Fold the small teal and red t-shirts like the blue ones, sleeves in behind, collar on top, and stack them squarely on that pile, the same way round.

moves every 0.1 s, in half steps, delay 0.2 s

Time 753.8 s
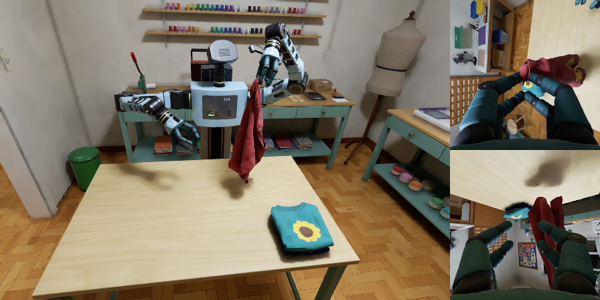C532 R471633482577555466544494590039t519472631i519528631m481528631r481472631e376618553 L541564482479570432479564573000t519510628i519494628m481495628r481505628e595583550

R495492503488494486500 L441456469482500505500
R497492503489496488500 L450464474486500506500
R497494501491496489500 L460472479488500505500
R499496502492498491500 L467478483491500503500
R499496502494498494500 L478484489
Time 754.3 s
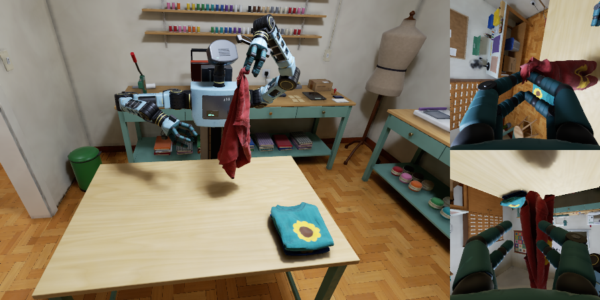C532 R469631482584542465540498592039t519472631i519528631m481528631r481472631e374620559 L528554475476561424476572565000t519510628i519494628m481495628r481505628e583578547

L487490494495500503500
L494494500496500501500
L499498502
hold
hold
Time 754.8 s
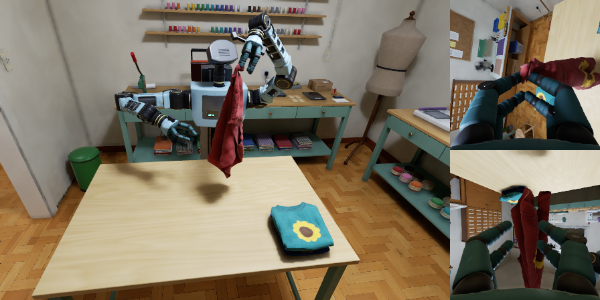C532 R469630482585538464539500592039t519472631i519528631m481528631r481472631e374620560 L523551472476558422475574562000t519510628i519494628m481495628r481505628e578576546

hold
hold
R505498504 L505498504
L507500504
hold
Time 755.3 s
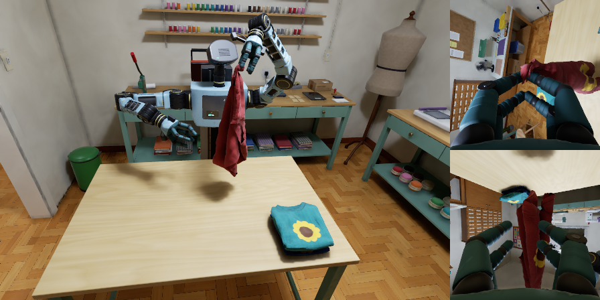C532 R469630482585538464539500592039t519472631i519528631m481528631r481472631e374620560 L523551472476557422476574562000t519510628i519494628m481495628r481505628e579576546

hold
hold
hold
hold
hold
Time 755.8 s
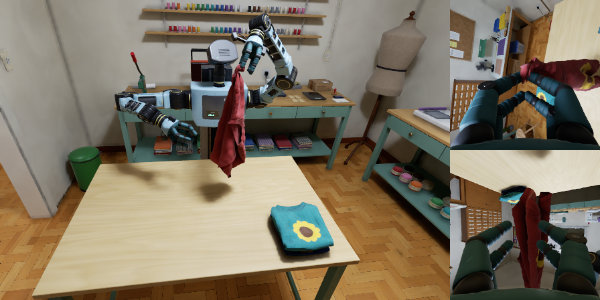C532 R469630482585538464538500592039t519472631i519528631m481528631r481472631e374620560 L524552472476557422476574562000t519510628i519494628m481495628r481505628e579576546

hold
hold
hold
hold
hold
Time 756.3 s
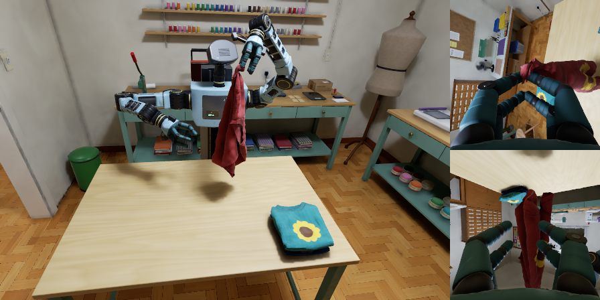C532 R469630482585538464538500592039t519472631i519528631m481528631r481472631e374620560 L524552472476557422476574562000t519510628i519494628m481495628r481505628e579576546

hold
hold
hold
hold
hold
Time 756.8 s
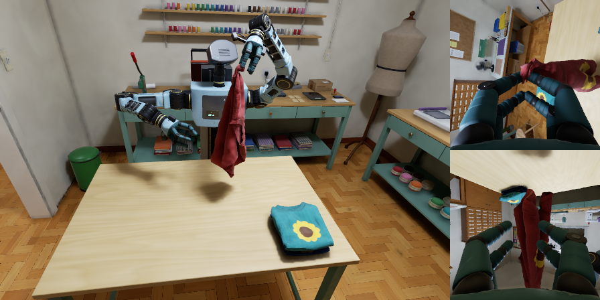C532 R469630482585538464538500592039t519472631i519528631m481528631r481472631e374620560 L524552472476557422476574562000t519510628i519494628m481495628r481505628e579576546

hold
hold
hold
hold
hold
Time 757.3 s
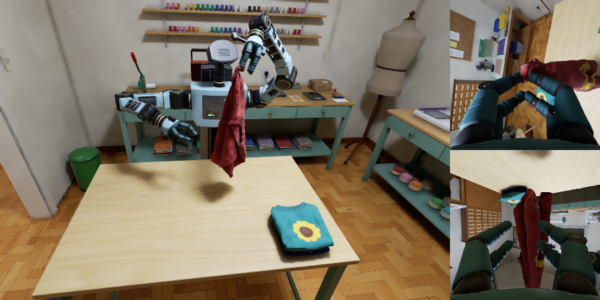C532 R469630482585538464538500592039t519472631i519528631m481528631r481472631e374620560 L524552472476557422476574562000t519510628i519494628m481495628r481505628e579576546

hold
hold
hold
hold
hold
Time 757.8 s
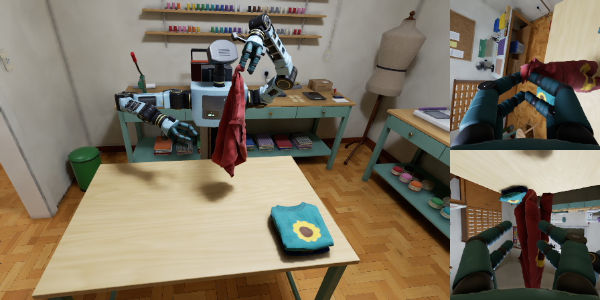C532 R469630482585538464538500592039t519472631i519528631m481528631r481472631e374620560 L524552472476557422476574562000t519510628i519494628m481495628r481505628e579576546

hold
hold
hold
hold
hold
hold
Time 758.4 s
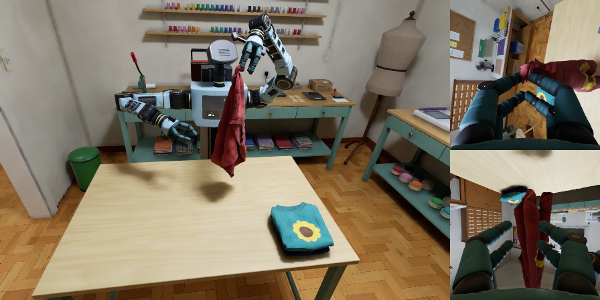C532 R469630482585538464538500592039t519472631i519528631m481528631r481472631e374620560 L524552472476557422476574562000t519510628i519494628m481495628r481505628e579576546

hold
L503498505500502500500
L503498505499504497500
L503498503498506493500
L503498503497510489500
L503496505495514482500
L503496505495518477500
L503496505492520472500
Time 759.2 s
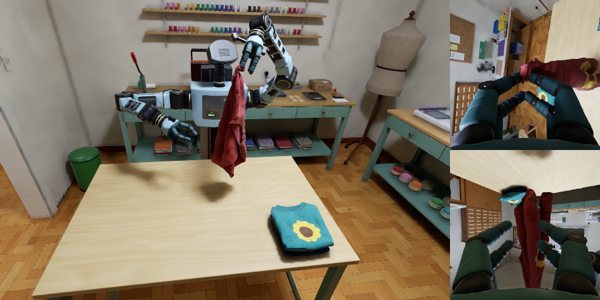C532 R469630482585538464538500592039t519472631i519528631m481528631r481472631e374620560 L524551472475558422480576562000t519510628i519494628m481495628r481505628e579576546

L503496505491524468500e496492505
L505496506491526463500
L505496506491528462500
L505496506491528462500
L505496506491530462500
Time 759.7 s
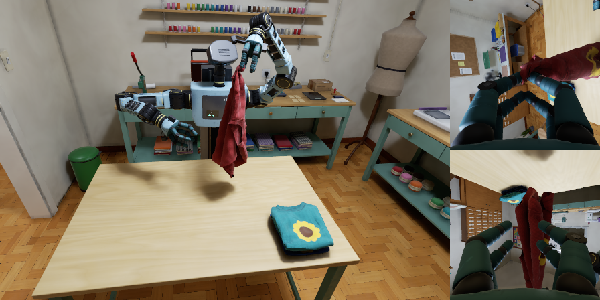C532 R469630482585538464538500592039t519472631i519528631m481528631r481472631e374620560 L524551473475559423505580559000t519510628i519494628m481495628r481505628e578575547

L505494506491530462500
L505494506491530462500
R503498503 L504494508491530462500
L504496508491528463500
L505496506491528463500
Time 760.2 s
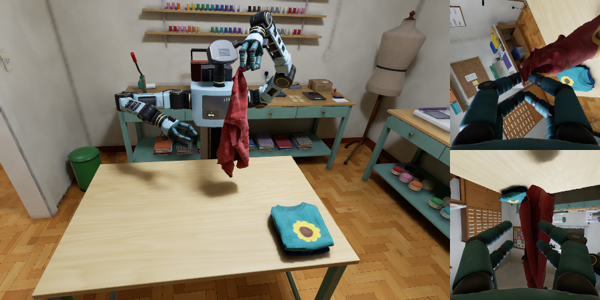C532 R469630482585538464538500592039t519472631i519528631m481528631r481472631e374620560 L525550473476560424540577549000t519509628i519494628m481495628r481505628e577575547

L505496506491530463500
L505496506491530462500
L503496505491532462500
L503496505493532462500
L505494506492532464500
